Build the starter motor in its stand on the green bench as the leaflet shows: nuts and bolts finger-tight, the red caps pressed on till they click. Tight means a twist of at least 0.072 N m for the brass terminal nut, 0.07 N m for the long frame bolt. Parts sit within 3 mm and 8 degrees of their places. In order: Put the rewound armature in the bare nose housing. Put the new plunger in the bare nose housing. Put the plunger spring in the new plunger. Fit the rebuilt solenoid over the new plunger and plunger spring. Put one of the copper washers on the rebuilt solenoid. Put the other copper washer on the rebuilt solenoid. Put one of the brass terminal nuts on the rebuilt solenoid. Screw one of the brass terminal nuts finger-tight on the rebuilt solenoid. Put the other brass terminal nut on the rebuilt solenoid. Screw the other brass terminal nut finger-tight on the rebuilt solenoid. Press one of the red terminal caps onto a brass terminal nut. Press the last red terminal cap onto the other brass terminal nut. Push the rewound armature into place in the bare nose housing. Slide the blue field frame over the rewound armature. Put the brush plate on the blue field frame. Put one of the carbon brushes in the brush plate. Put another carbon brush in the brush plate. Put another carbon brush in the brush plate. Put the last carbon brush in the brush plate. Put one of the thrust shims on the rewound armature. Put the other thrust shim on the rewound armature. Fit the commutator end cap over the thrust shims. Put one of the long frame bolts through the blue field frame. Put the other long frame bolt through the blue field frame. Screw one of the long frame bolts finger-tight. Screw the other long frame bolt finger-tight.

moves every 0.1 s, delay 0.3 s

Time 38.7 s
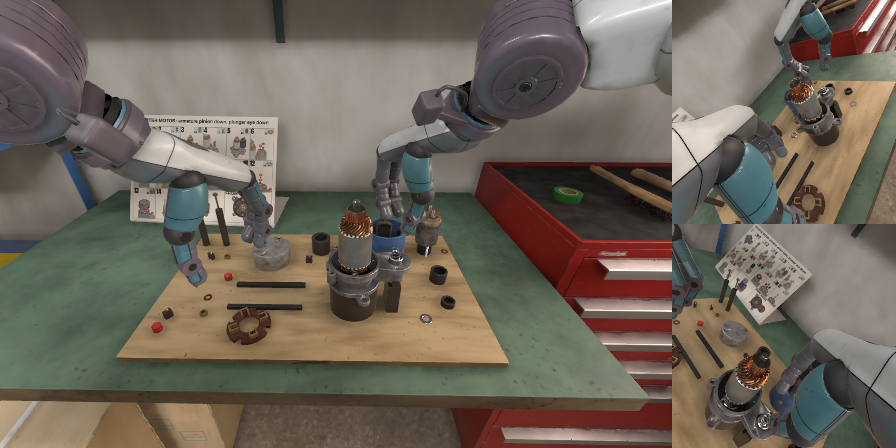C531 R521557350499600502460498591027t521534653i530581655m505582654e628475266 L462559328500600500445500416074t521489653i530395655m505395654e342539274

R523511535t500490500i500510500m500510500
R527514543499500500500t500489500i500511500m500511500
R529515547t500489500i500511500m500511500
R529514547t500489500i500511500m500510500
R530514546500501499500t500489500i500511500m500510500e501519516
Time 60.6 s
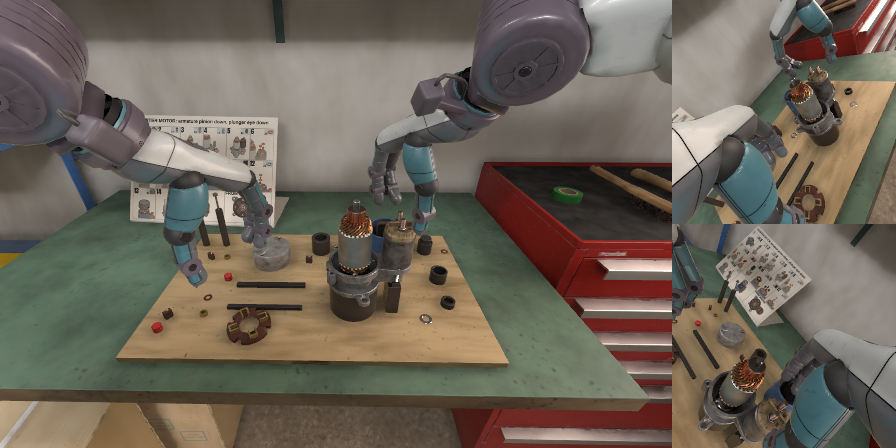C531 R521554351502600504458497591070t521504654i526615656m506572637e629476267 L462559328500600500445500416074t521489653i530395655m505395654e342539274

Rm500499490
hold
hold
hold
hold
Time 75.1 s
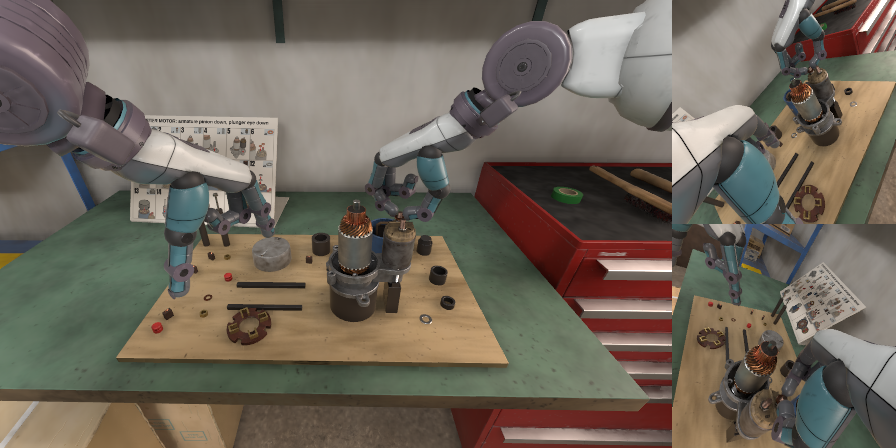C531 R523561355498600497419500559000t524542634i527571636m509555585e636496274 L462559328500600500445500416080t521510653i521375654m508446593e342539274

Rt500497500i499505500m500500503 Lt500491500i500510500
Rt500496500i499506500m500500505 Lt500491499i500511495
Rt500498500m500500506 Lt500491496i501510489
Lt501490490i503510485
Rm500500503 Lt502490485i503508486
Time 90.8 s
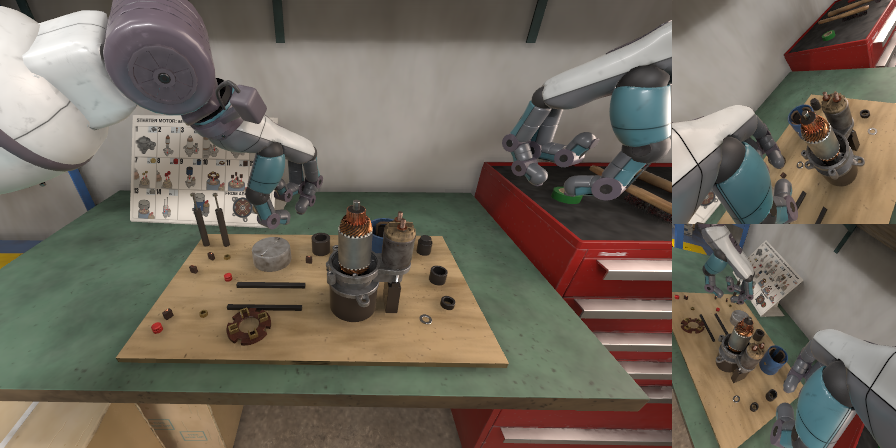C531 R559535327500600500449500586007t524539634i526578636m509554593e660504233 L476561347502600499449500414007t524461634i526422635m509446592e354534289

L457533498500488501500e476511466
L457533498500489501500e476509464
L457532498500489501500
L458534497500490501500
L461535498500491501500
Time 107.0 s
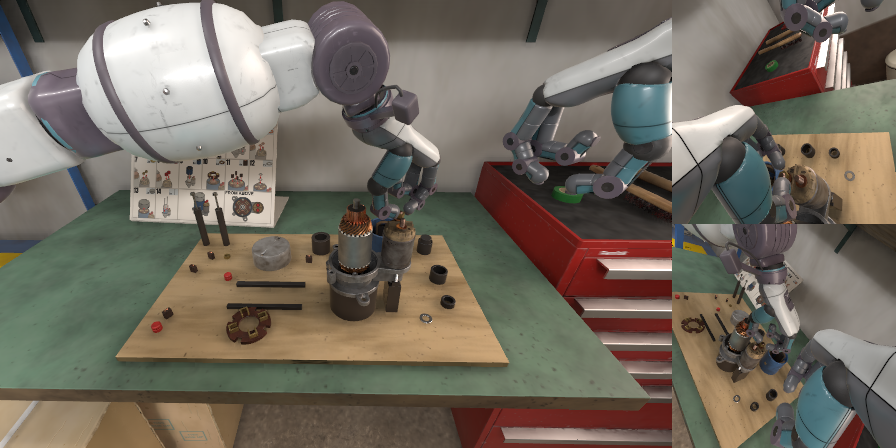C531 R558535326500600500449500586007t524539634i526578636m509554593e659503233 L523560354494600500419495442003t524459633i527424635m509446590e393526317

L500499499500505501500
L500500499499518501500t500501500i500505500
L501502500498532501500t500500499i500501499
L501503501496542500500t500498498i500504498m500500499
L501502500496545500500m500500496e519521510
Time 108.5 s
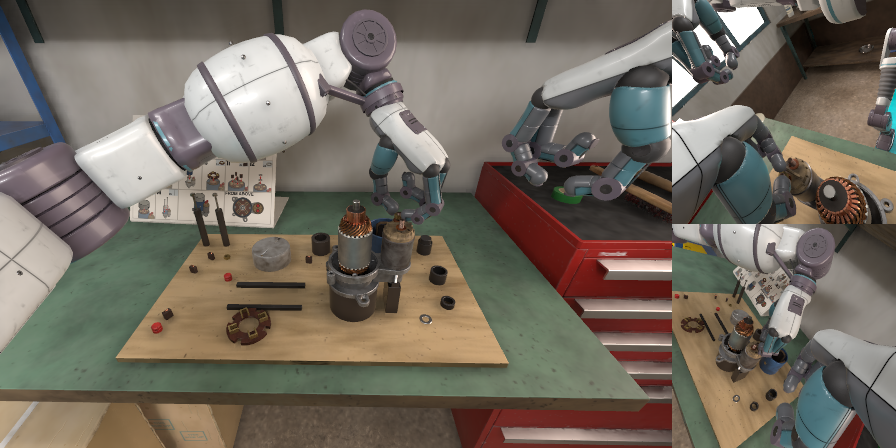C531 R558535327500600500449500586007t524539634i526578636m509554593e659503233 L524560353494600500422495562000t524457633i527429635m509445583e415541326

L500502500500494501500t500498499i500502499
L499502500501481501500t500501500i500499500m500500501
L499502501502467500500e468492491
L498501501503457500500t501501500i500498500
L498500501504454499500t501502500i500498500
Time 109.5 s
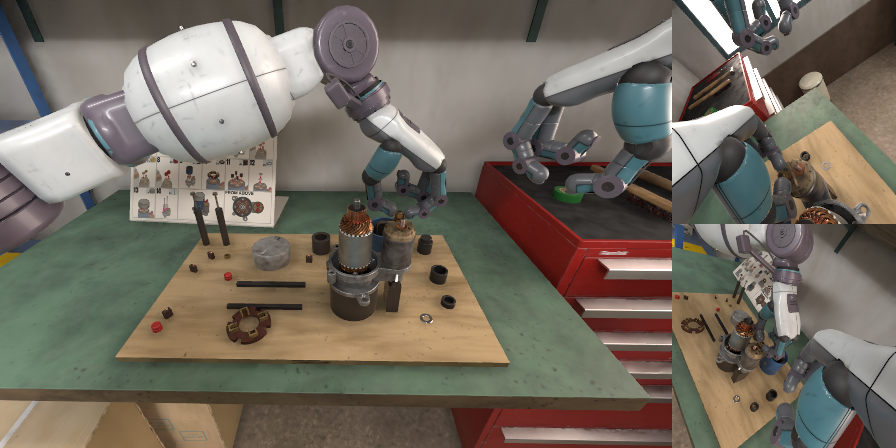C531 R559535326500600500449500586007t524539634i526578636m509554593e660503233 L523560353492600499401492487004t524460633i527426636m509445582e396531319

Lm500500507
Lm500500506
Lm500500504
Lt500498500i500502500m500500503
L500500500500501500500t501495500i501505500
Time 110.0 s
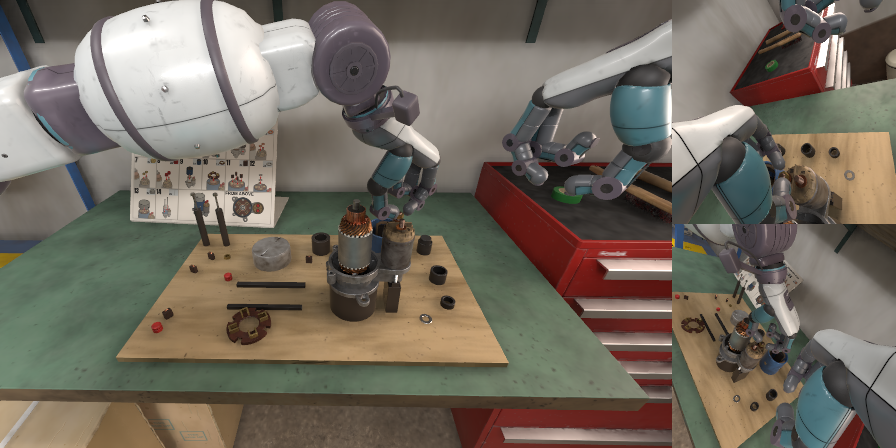C531 R558535326500600500449500586007t524539634i526578636m509554593e659503233 L523560354493600500419494442004t524459633i526424636m509446589e393524317

L500500500500505500500i501505500
L500501500499518500500t500496500i500505500
L501501500497533500500t500502500
L501502501497542501500t500499499i500504498m500500499
L501502501497545501500t500497498i501505497m500500496e520522511
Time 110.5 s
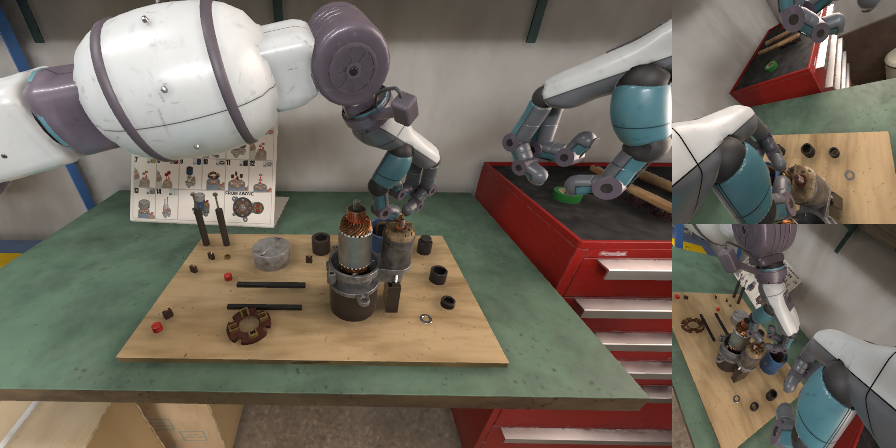C531 R558535326500600500449500586007t524539634i526578636m509554593e659503233 L523560354493600500416494446000t524456633i527428636m509446592e393526317

L502502499496545500500t501494498i501505497
L502502499496546500500i501506497m500500496
L501502499496546501500m500500496e539513514
L501502498496543501500t501493497i501507496m500500496
L501502498497528501500
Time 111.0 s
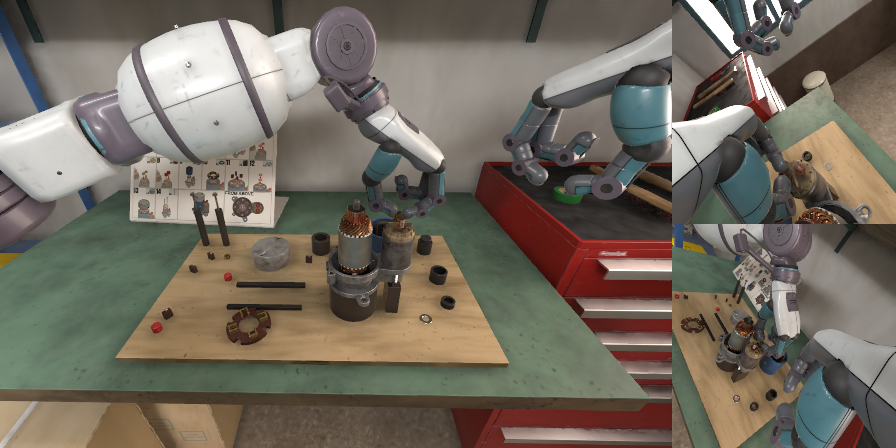C531 R558535326500600500449500586007t524539634i526578636m509554593e659503233 L523560353494600501402494517000t524457633i527429636m509446589e403538323

Lt501492497i501508496m500500496
hold
L500501499500500501500i502509495m500500496
hold
L500502500t501493497i501507496m500499498
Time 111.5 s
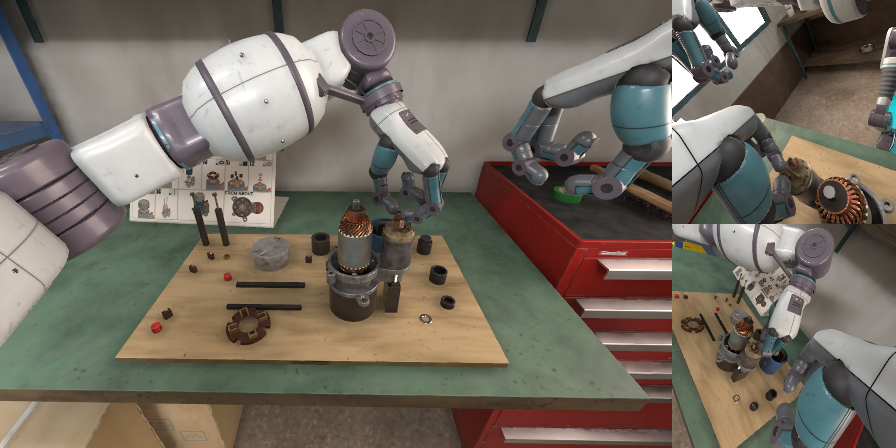C531 R558535326500600500449500586007t524539634i526578636m509554593e659503233 L524560353494600500421495562000t524457633i527429636m509445583e414540326

L500502500500499501500t500498499i500502499m500500501
L500502500500495501500t500501500i500499500m500500502
L499501500501481500500e481496495
L499501501502467500500t500501500i500498500
L498500501503458500500t500501500
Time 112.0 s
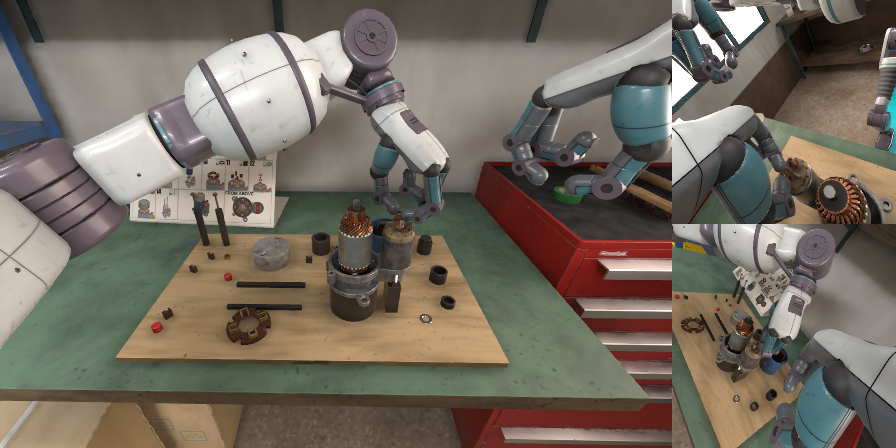C531 R558535326500600500449500586007t524539634i526578636m509554593e659503233 L524560353493600500421495561000t523457633i527429636m509445580e414540326

L498500500504455499500t500503500i499497500e461483485
L498499500504454499500t500503500
L498499500504454498500t500502500i499498500
L499499500504454498500t500499500i500499500e480474488
L499499500504457498500i500499500m500501505
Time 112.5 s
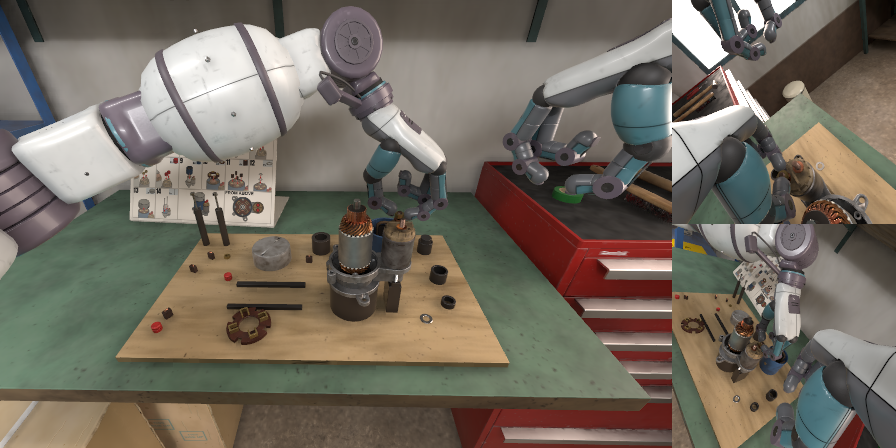C531 R559535326500600500449500586007t524539634i526578636m509554593e660503232 L523561353492600500400492503003t523460633i527426636m509445582e398533320

L500498500503471499500t501499500m500500507
Lm500500508
Lm500500506
hold
Lt500498500i500502499m499500502
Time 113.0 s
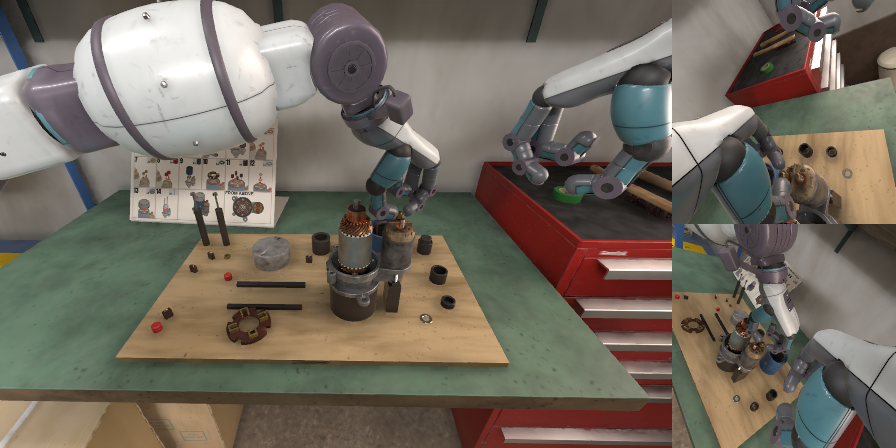C531 R558535326500600500449500586007t524539634i526578636m509554593e659503233 L522560354493600499419494442004t523459633i526424636m509446587e393523317

L500500499500501500500t500495500i500506499
L500500499500505500500
L501501500499519500500t500496500i500505500
L501501501498533500500t500501499i500501499e505518505
L501502501497541500500t501498498i501504497m500500498
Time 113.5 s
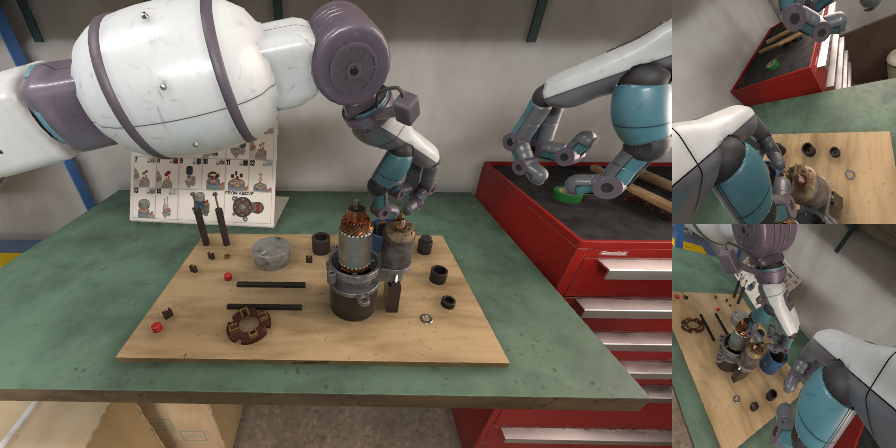C531 R558535326500600500449500586007t524539634i526578636m509554593e659503233 L523560353493600500418494442000t524457633i527428635m508446592e393523317

L501502500496544500500t501494497i501507496m501500496
L501502500496546501500t501493497
L502502499496546501500t501492497i501507497m500500496e535518515
L502502499496546501500i501508497m500500496
L501502498496543501500m500500496e540507513
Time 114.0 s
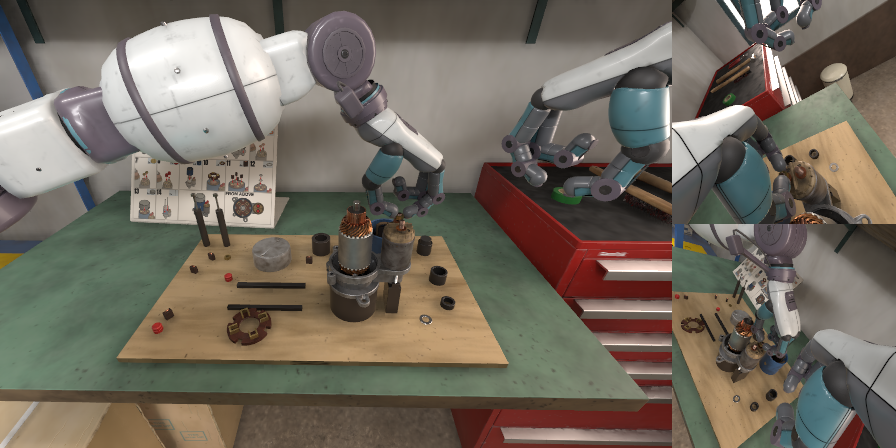C531 R558536327500600500449500586007t524539634i526578636m509554593e659504233 L523560353494600501400494501000t524457633i527429635m509446590e400535321

L501502499497528501500m500500496
hold
L500502499500502501500m500500496
hold
hold
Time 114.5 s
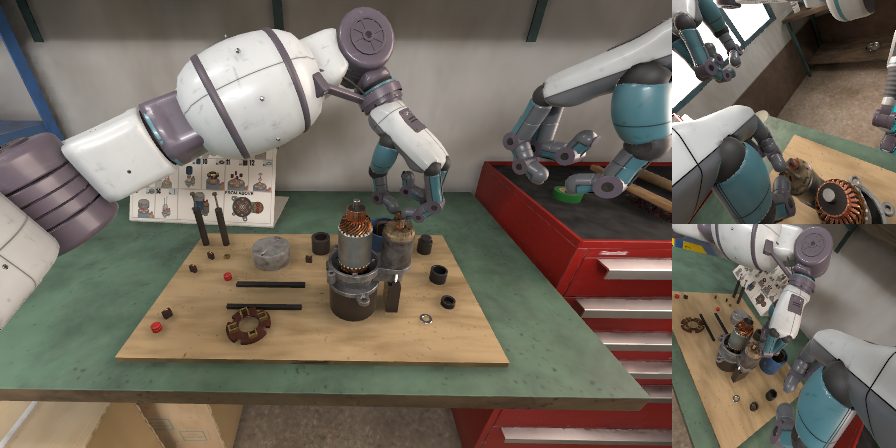C531 R558535326500600500449500586007t524539634i526578636m509554593e659503232 L524559353494600500421496561000t524457633i527429635m509446583e414538326

L500503499500498501500t501493497i501505497m500499499
L500503500500494501500t500498499i500502499m500499500
L499502500501481501500t500501500i500499500m500500501
L499502501502467501500
L498501501503458500500i500498500e462489487
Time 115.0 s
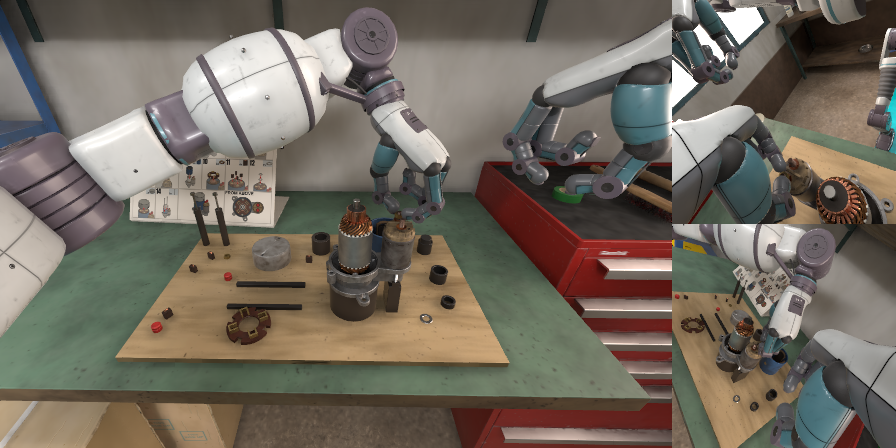C531 R558535326500600500449500586007t524539634i526578636m509554593e659503233 L524559353494600500421495561000t523457633i527429635m509445580e413538326

L498500500504455499500t501502500
L498499500504454499500t500503500i499497500e464478484
L498499500504454499500
L499499500504455498500t500501500e479471487
L499500500504458498500t501499500i500499500m500501505
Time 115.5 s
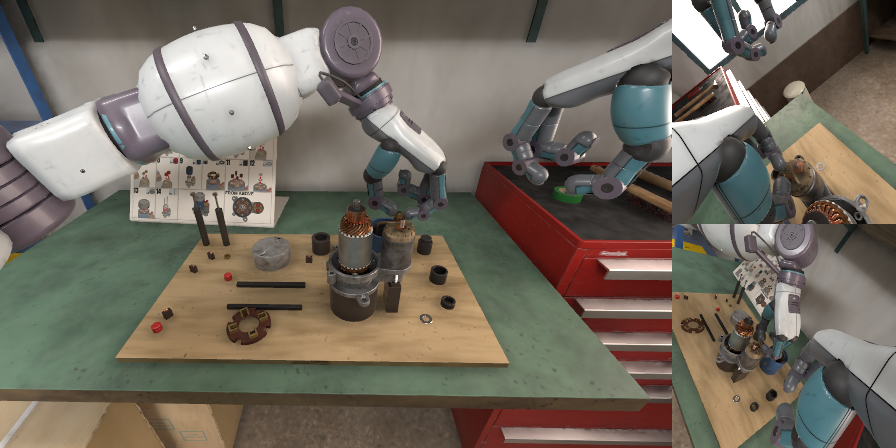C531 R559535326500600500449500586007t524539634i526578636m509554593e660504233 L523560353492600500400492503002t524459633i527427635m509445581e398532320

L499499500503471499500m500500507
Lm500500508
Lm500500506
Lm500500505
Lt500499500i500501500
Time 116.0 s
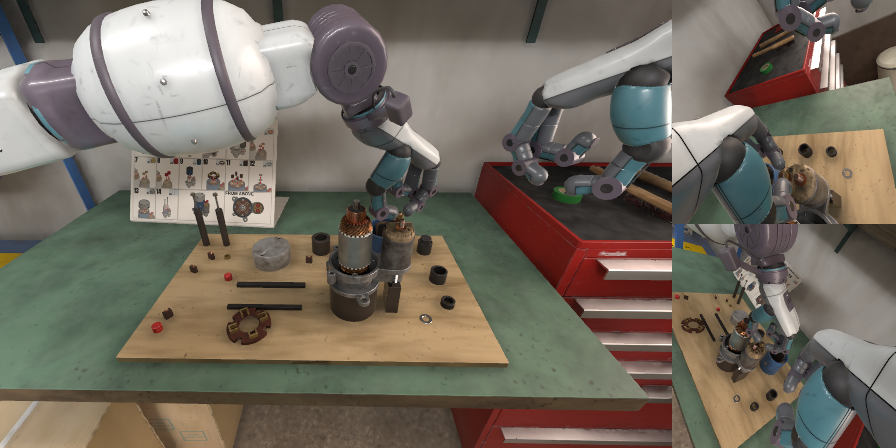C531 R558535327500600500449500586007t524539634i526578636m509554593e659504233 L523560354493600499419494442004t524460633i527425635m509446587e393522316

L500500500500501500500t500495500i501505500
L500500500500504500500
L501501500499517500500t500496500i501505500
L501501500498531500500t500501500i499500500
L501502501497541500500t500498499i500503498m500500499e510522508
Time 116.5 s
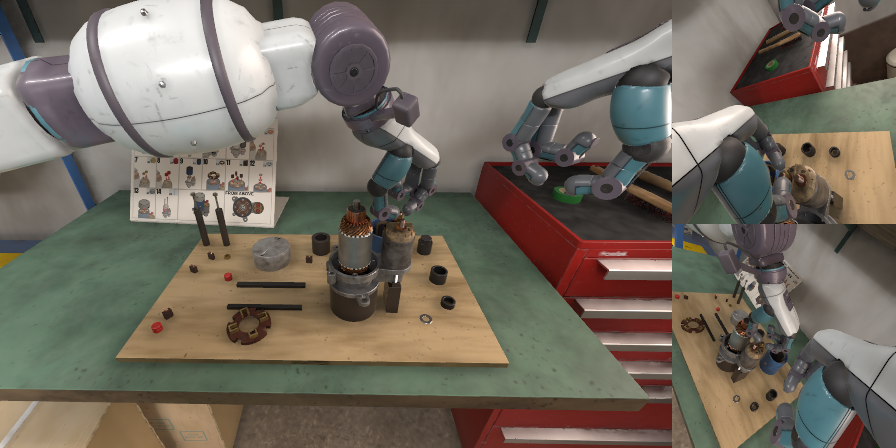C531 R558535326500600500449500586007t524539634i526578636m509554593e659503233 L523560354493600500418494443000t524457633i527428635m509446593e393522316

L501502501496544500500t501497498i501504497m500500496
L502501500496545500500i501504498
L502502499496546501500m500500496
L502502498496546501500t500496498m500500497e539514515
L502502498496544501500i500505498m500500497
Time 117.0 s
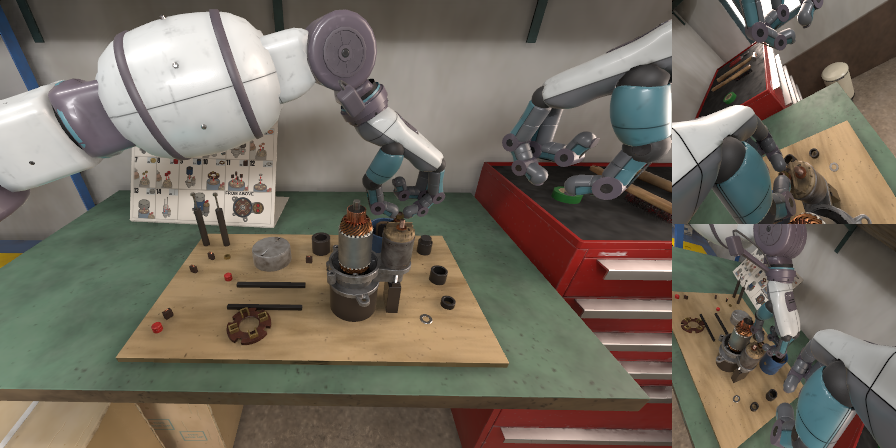C531 R558535326500600500449500586007t524539634i526578636m509554593e659503233 L523560353493600501400493499000t524456633i527428635m509446590e399533320

L501501499497530501500t501495498i501505498m500500497
hold
L500501499500503501500t501493498i501506498m500499497
hold
Lt501492497i501507497m500499497
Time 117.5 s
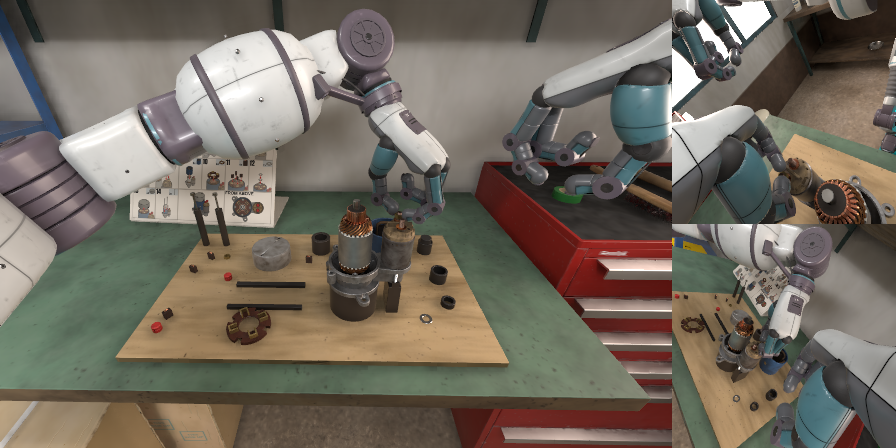C531 R558535326500600500449500586007t524539634i526578636m509554593e659503232 L524560353494600500421495561000t524457633i527429635m509446585e413538325

Lt501493497i501506497
L500502500500498501500t501497499i501502499m500501500
L499502500500495501500t500501500i500499500m500501502
L499502500501483500500m500500502
L499501501502469500500t500502500i500499500e468494490
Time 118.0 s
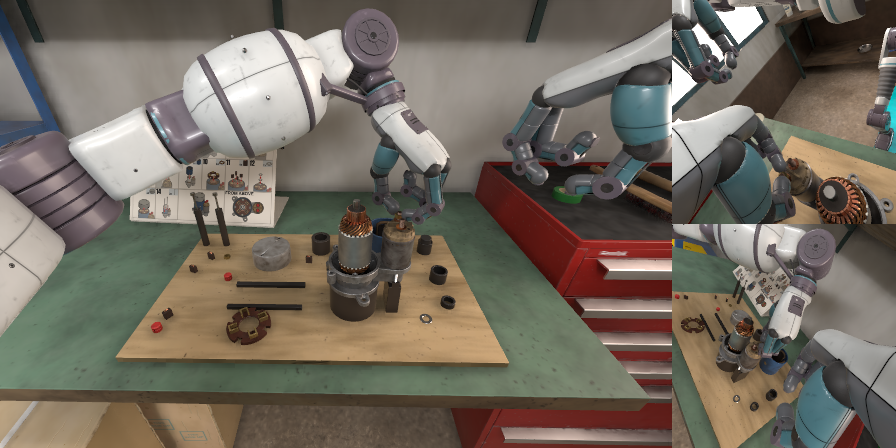C531 R558535326500600500449500586007t524539634i526578636m509554593e659503233 L524560353493600500421495561000t523457633i527429635m509445582e414537326

L498500501503459500500i500498500
L498499501504455499500t500503500i499497500e462481485
L498499500504454498500t500502500
L498498500504454498500t500501500
L499499500504455498500t500499500e480472487
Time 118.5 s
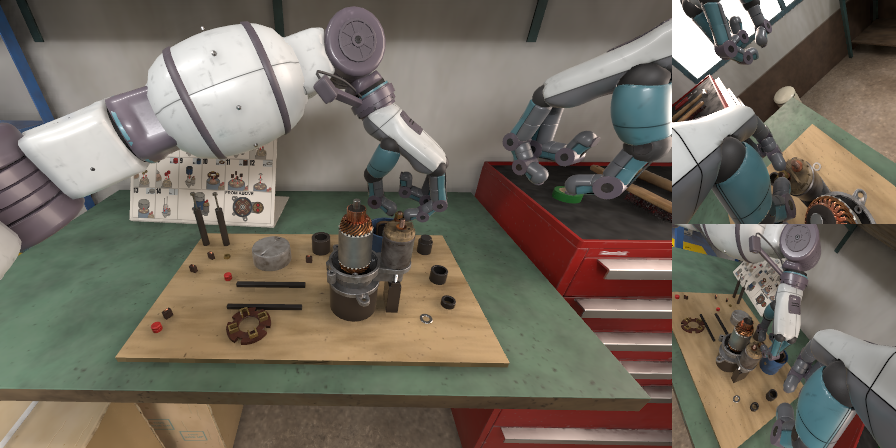C531 R559535326500600500449500586007t524539634i526578636m509554593e660503232 L523560353491600500401492513003t523459633i527427635m509445584e401533321

L499499500504456499500i500499500m500501503
L500499500503470499500t501499500m500501506
L500499500502486499500m500500507
Lm500500505
Lm500500503
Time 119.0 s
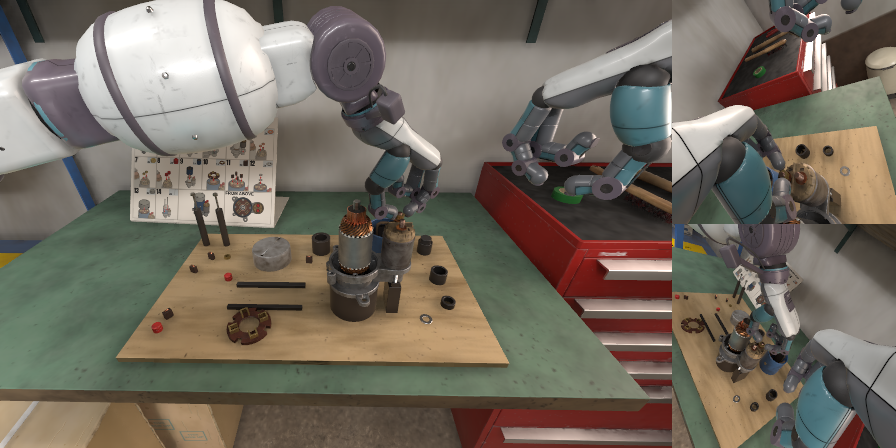C531 R558535327500600500449500586007t524539634i526578636m509554593e659504233 L523560354492600499418493444004t523459633i527425635m509446587e393521316

Lt500499500i500501500m500500502
L500500499500501500500t500495500i500505500
L501500499500504500500
L501501500499516500500t500496500i501505500
L501501501498530500500t500500499i500501499e503516505
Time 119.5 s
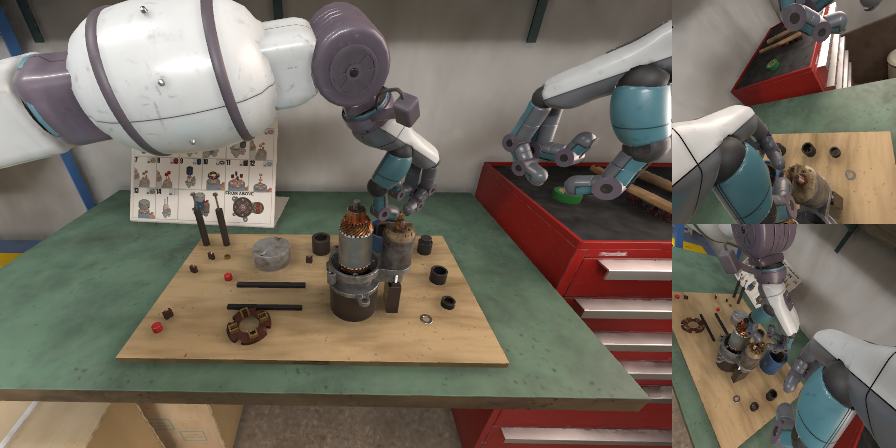C531 R558535326500600500449500586007t524539634i526578636m509554593e659503233 L523560354493600500419494442002t524458633i527426635m509446592e393520316

L501502501497540500500t501498498i501504498m500500498
L501502500496544501500t501497498i501504497m500500496
L501502500496546501500t501495498i501505498
L502502499496546501500m500500496e533521515
L501502499496546500500t501494498i501506498m500500496
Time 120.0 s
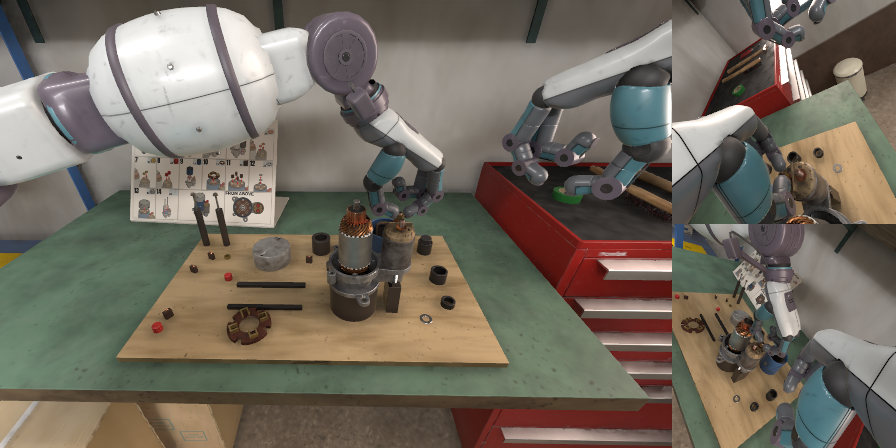C531 R558535326500600500449500586007t524539634i526578636m509554593e660503233 L523560353493600501401493489000t524456633i527428635m509446590e396529319

L501502498496545501500i501506497m500500496e541511514
L501502498497532501500t501493497i501507497m500500496
hold
Lt501491496i501508496m500500496
hold
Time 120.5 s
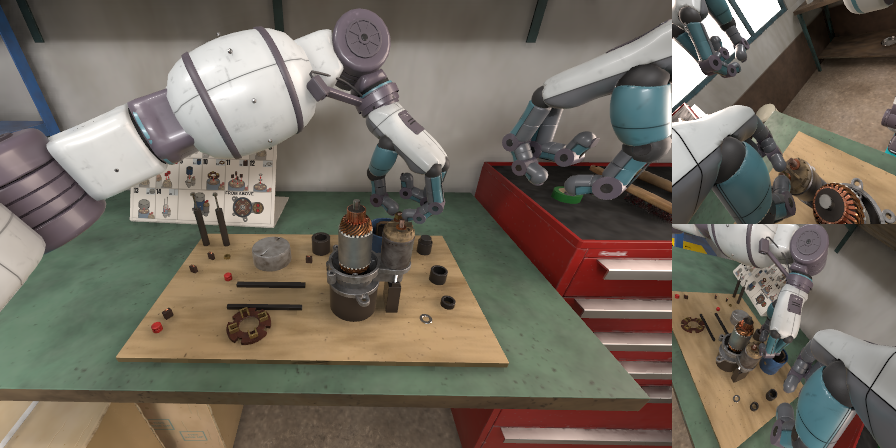C531 R558535326500600500449500586007t524539634i526578636m509554593e659503232 L524560353494600500420495560000t524457633i527429635m509445584e412536325

Lt501492497i501507497
L500502500500499501500t501497499i501503499m500500501
L500502500500497501500t501500500i500499500m500500502
L499502500501485500500t500501500
L499501501502470500500e469494490
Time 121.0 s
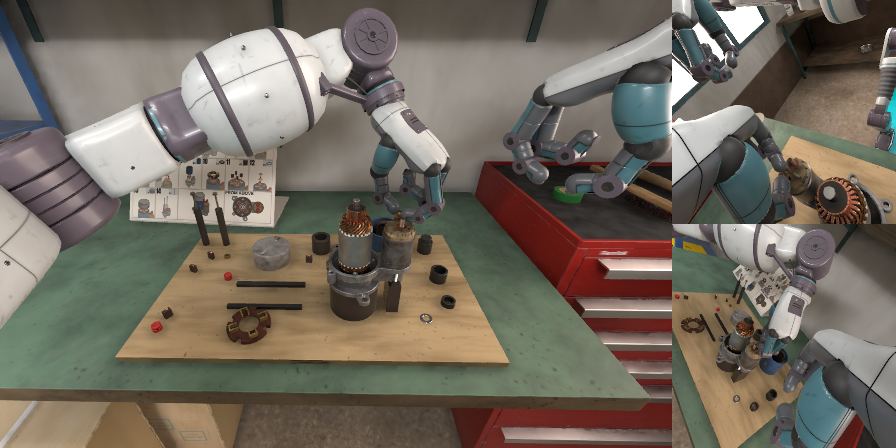C531 R558535326500600500449500586007t524539634i526578636m509554593e659503233 L524560353493600500421495561000t523457633i527429636m509445581e414536326

L498501501503459500500t500502500i500498500
L498499500503455499500t500503500i499497500e460482484
L498499500504454499500
L498499500504454499500t500501500
L499499500504455499500t500499500i500499500m500500502e479470486
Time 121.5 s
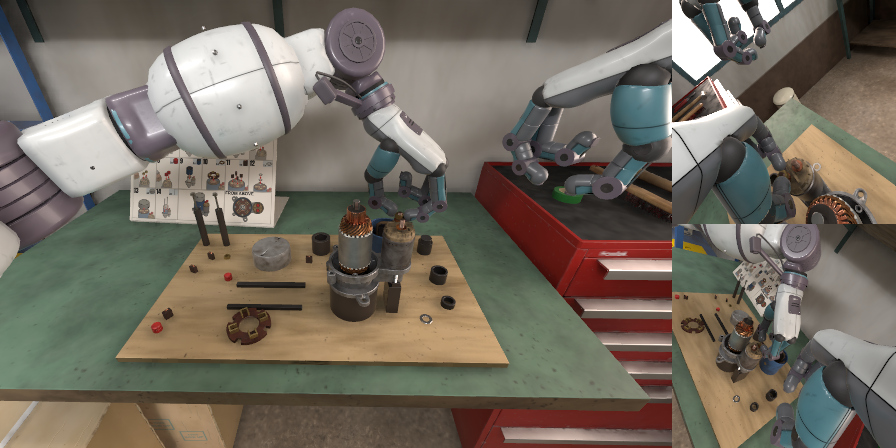C531 R559535326500600500449500586007t524539634i526578636m509554593e660504233 L523561353492600499401492515003t523459633i527426636m509445582e401532321

L499499500504456498500m500500506
L499498500503468498500t501499500m500500507
L500499500502484499500m500500507
hold
L500501500m500500503
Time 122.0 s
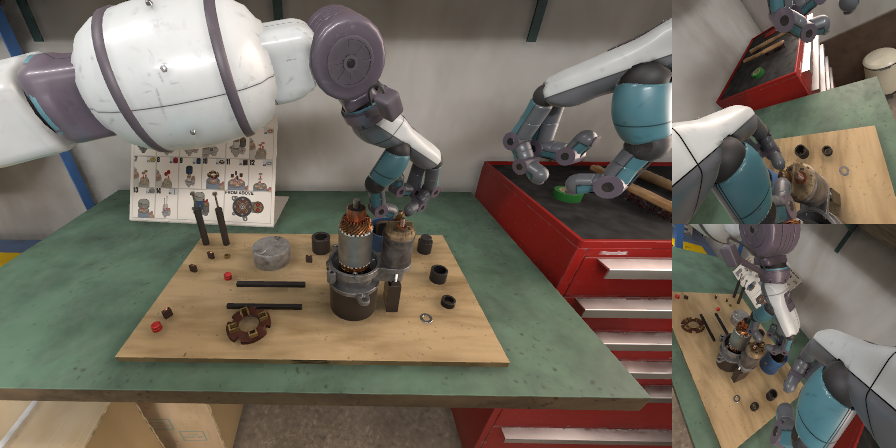C531 R558535326500600500449500586007t524539634i526578636m509554593e659503233 L523560353493600499417494445004t524459633i527424636m509446588e393519316

Li500501500
L500499499500501500500t500496500i501505500
L499500499500503500500t500495500
L499500499499514500500i501505500
L500501500498529500500t500501500i500501499e501517504
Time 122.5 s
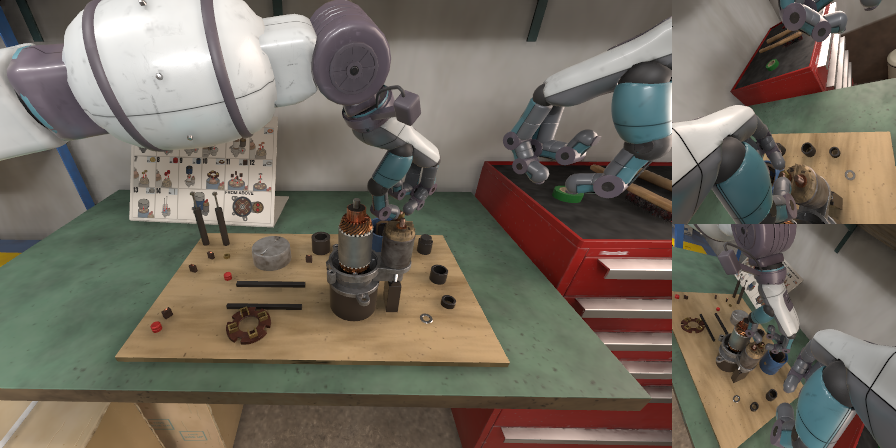C531 R558535326500600500449500586007t524539634i526578636m509554593e659503233 L523560353493600500419494442002t524458633i527426636m509446592e393518315

L501502501497540500500t500500499i500504498
L502502501497544500500t501496497i501507496m500500496
L502502500496545500500t501493497i501508496
L501502499496546501500t501492497m500500496e531522515
L501502499496546501500i501508496m500500496
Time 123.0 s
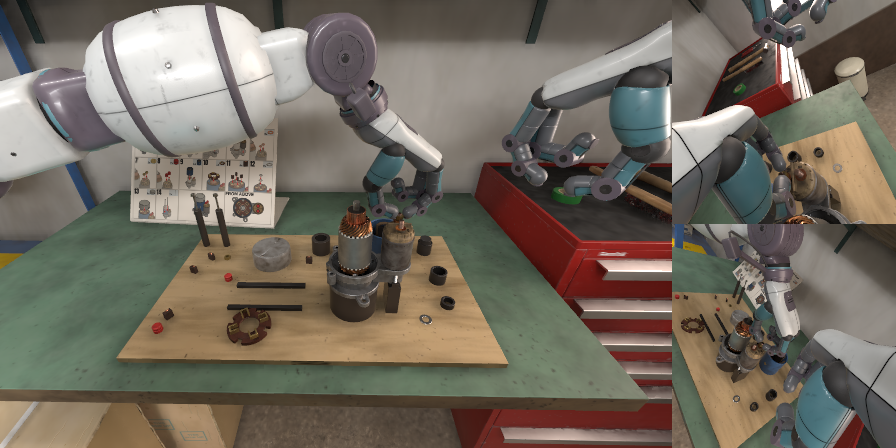C531 R558536327500600500449500586007t524539634i526578636m509554593e660504233 L523561353493600501401493488000t524457633i527428635m509446592e395528318

L501502499496545501500m500500496
L501502499497533501500m500500496e532507510
L501502499498516501500m500500496
hold
Lm500500496
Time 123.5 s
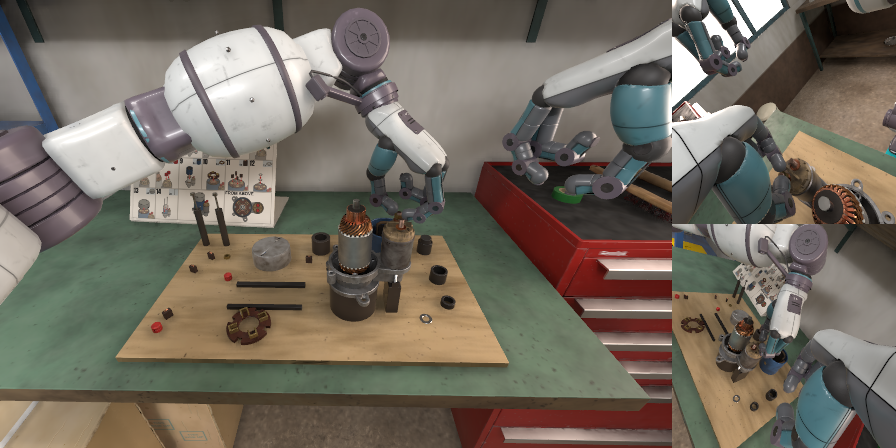C531 R558535326500600500449500586007t524539634i526578636m509554593e659503232 L523560353494600500419495559000t524457633i527429635m509446585e412536325

L500502499500500501500i501507497
L500502500500499501500t501497499i501503499m500500499
L500502500500497501500t500501500i500499500m500500502
L500502500501485500500
L499501500502471500500t500501500m500500502e471493491
